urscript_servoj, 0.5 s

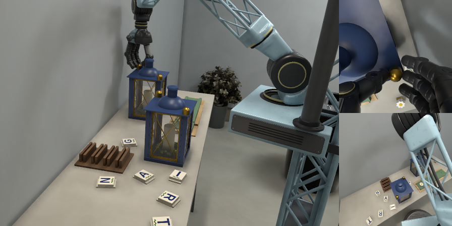R joints -22 47 -51 89 40 63 -35, 779 -135 235, 0 0 -100, 100 -8 0, 22, tips 0 -24 176, 30 19 178, 0 22 178, -30 18 177. Torso joints 580. Camera -131 1209 651, 44 -81 -38, -87 -50 7
servoj([-0.3811, 0.8271, -0.8978, 1.5541, 0.7002, 1.1077, -0.6080])
rq_move(218)
set_thumb([0.000, -0.024, 0.176])
set_index([0.030, 0.019, 0.178])
set_middle([0.000, 0.022, 0.178])
set_ring([-0.030, 0.018, 0.177])
set_torso([0.580])

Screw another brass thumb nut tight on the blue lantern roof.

servoj([-0.3810, 0.8279, -0.8972, 1.5530, 0.6994, 1.1077, -0.6101])
rq_move(205)
set_thumb([0.000, -0.029, 0.176])
set_index([0.030, 0.024, 0.178])
set_middle([0.000, 0.027, 0.178])
set_ring([-0.030, 0.023, 0.178])
